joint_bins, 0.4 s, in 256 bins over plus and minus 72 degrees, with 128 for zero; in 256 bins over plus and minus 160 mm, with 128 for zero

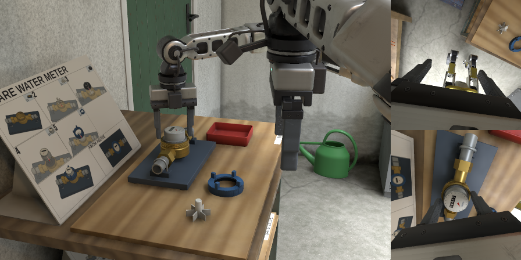R joints 104 44 -108 71 -78 86 -81, 542 -310 102, 0 0 -100, -96 -27 0, 68. L joints 131 42 -94 116 128 -98 76, 313 136 272, 0 0 -100, 0 -100 0, 110. Torso joints 324. Base. Camera 377 730 526, 10 -92 -37, -99 -10 -1

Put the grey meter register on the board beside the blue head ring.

128 128 128 128 128 128 128 66 128 128 128 128 128 128 128 255 128 128 128 128
